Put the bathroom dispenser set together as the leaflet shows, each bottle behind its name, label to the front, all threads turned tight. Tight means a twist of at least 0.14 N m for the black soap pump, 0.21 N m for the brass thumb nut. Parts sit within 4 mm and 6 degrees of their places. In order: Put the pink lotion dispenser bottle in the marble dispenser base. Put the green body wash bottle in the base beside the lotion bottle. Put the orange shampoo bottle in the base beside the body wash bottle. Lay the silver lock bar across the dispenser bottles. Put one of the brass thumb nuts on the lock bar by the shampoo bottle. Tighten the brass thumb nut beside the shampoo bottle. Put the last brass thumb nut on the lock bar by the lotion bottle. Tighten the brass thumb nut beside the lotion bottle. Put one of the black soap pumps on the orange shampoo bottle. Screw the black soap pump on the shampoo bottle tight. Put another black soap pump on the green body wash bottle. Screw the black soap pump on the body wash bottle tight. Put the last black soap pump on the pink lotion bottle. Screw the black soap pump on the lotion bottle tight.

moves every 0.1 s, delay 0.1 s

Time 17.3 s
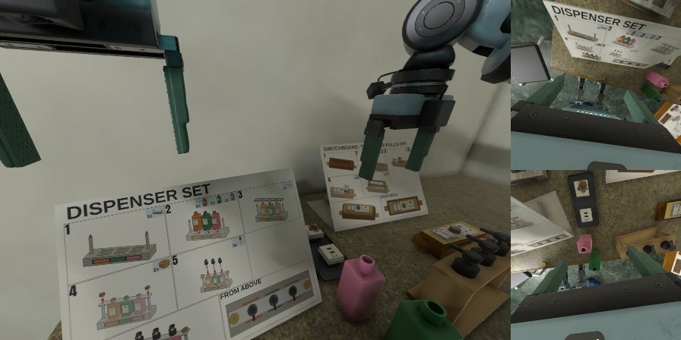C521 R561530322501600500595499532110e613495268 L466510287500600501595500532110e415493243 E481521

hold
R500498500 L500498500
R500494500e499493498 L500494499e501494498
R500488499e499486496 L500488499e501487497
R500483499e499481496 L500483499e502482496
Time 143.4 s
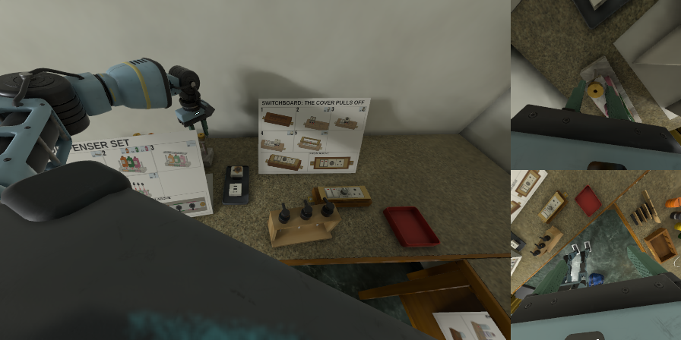C549 R619524276500600500590499457110e611483201 L445610387500600500445500417037e401542325 E525550

L500500500500443500500
L500500500500448500500e501497501
L499500500500455500463
L500499500500471500500
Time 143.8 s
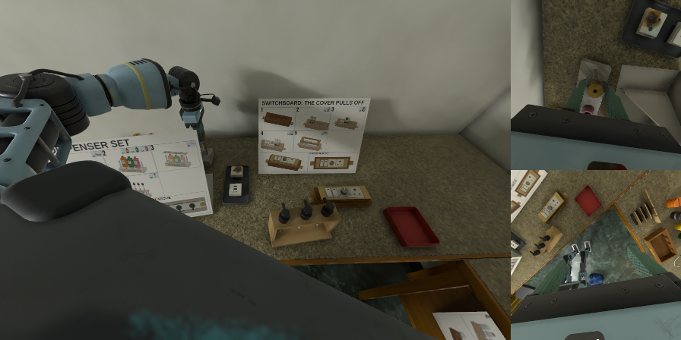C549 R619524276501600500590499457110e611483200 L445610387501600500521500402037e401541325 E525550

hold
L500501499499498500500
hold
hold
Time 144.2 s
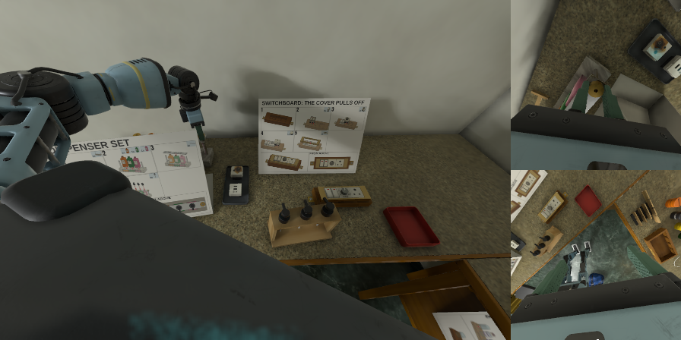C549 R619524276500600500590499457110e611483201 L445610387501600501539500408025e401541325 E525550

hold
L500501499500516500500
L500501499500534500500
L500501499499547500500
L500500499499554500500
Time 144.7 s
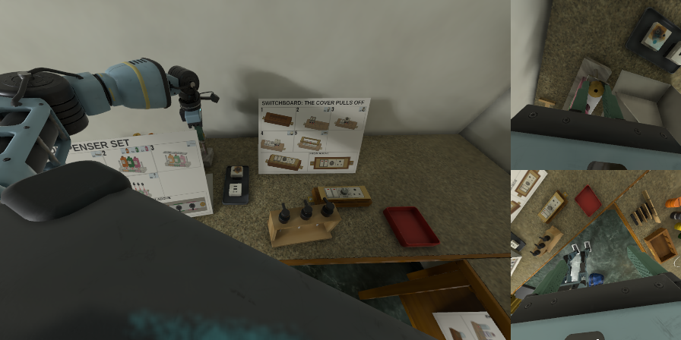C549 R619524276500600500590499457110e611483200 L445610387501600500507500400025e401542325 E525550

L500500499499557499500e501499501
L500500499499558499500
L500500499499559499500
L500500499499559500500
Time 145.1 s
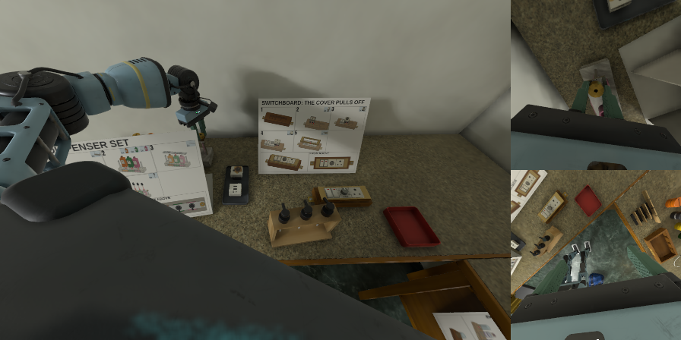C549 R619524276500600500590499457110e611483200 L444610387501600499431500428025e401541325 E525550

L500500499499559500500
L500500499499560500500
L500500499499561500500e502499501
L500500499499561500500
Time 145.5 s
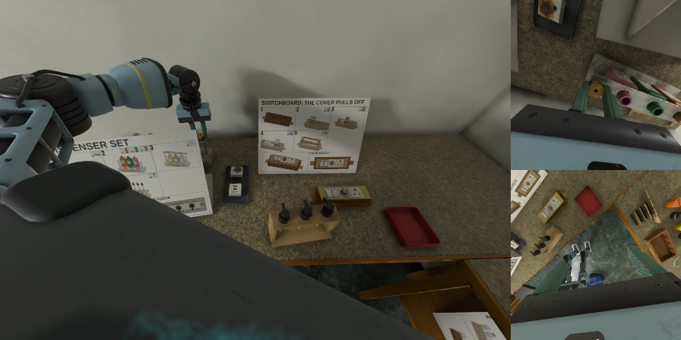C549 R619524276500600500590499457110e611483200 L445610387500600499400500507025e402542325 E525550

L500500499499561500500
L500500499499561500500
L500500498499560500500e500499500
L500500498499560500500
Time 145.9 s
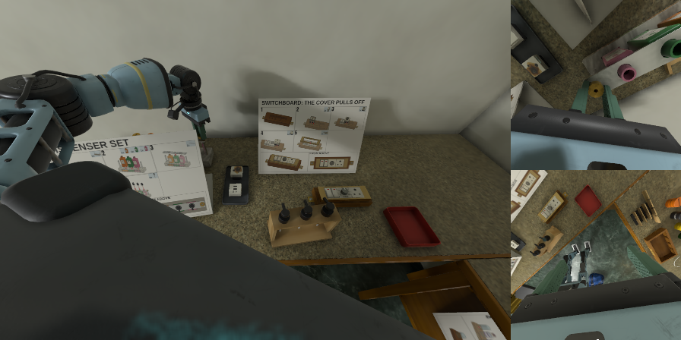C549 R619524276500600500590499457110e611483200 L445610387499600500444499583025e402542325 E525550

L500500498499560500500
L500500498499560500500
L500500498499560500500
L500500498499560500500e499498500
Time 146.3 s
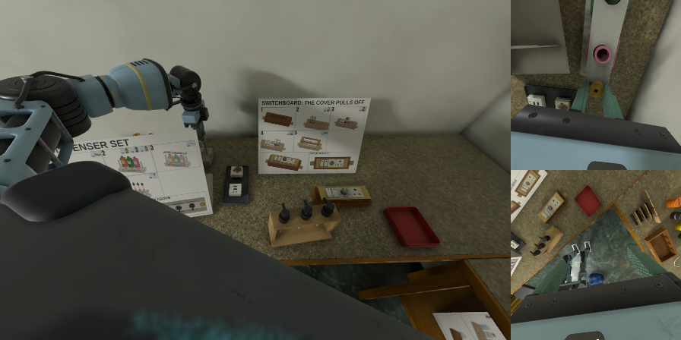C549 R619524276500600500590499457110e611483200 L445610387499600502529499596025e401543324 E525550

L500500498499559500500
L500500498499559500500
L499500498499558500500
L499500498499557500500
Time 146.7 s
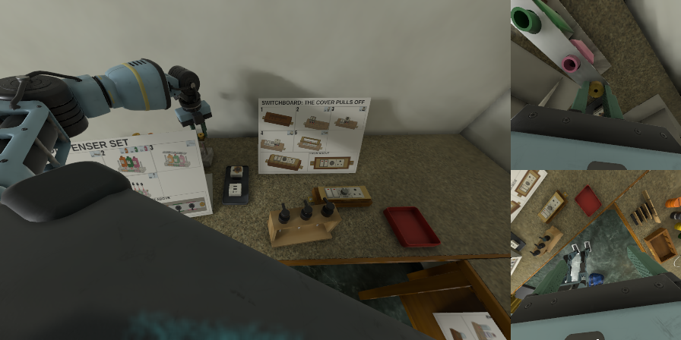C549 R619524276501600500590499457110e611483200 L445610387500600502592499539025e400543324 E525550

L499500498499553500500
L499500498499547501500e501498500
L499500498499533501500
L499500498499515501500
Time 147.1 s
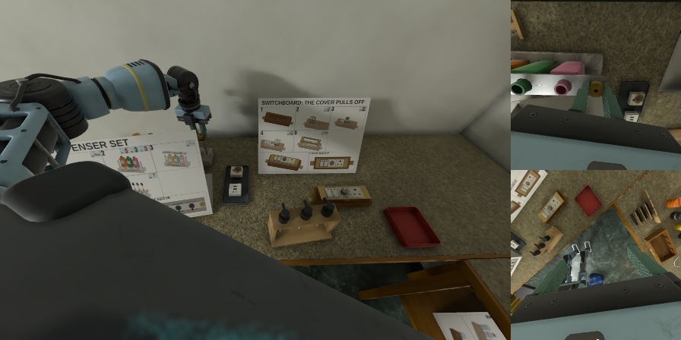C549 R619524276501600500590499457110e611483200 L445610387501600502594500467025e399543324 E525550

L499500498499504501512
hold
hold
L500500500500499500500
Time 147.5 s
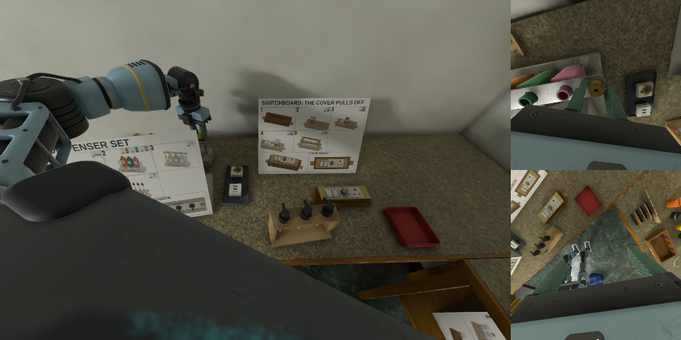C549 R619524276500600500590499457110e611483200 L444610387501600501591500459037e400543324 E525550

L501500501500492500500
L501500501500479500500
L501500500500464500500
L500501500499452500500
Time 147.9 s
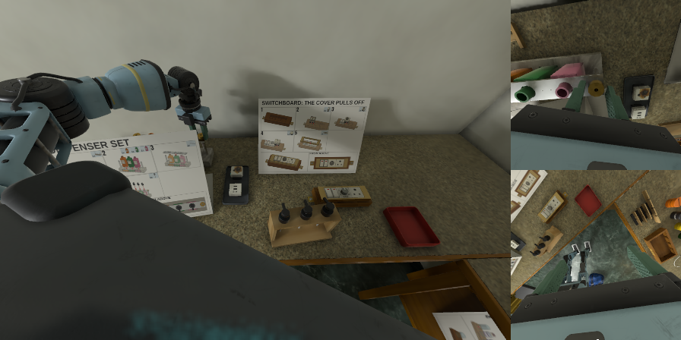C549 R619524276500600500590499457110e611483200 L445610387501600501598500480037e400543324 E525550

L500501500499446500500
L500500501500444501500e502497501
L500499501500443501500
L500499500500443500500
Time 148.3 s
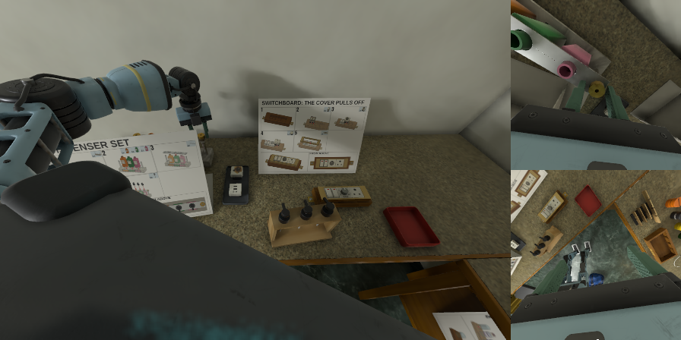C549 R619524276501600500590499457110e611483200 L445610387499600501583500556037e401543325 E525550

L500500500500443500500
L500501500500443500500
L500500500501444500500e500497500
L499500500500443501500
